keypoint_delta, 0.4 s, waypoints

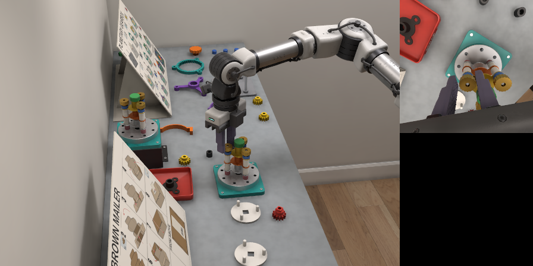R 48 816 1177, 0 100 0, 66 0 75, 29. Base. Camera 1740, -1 55 83, 100 3 0

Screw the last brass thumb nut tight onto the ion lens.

R500500498519500490481500510 B500500500
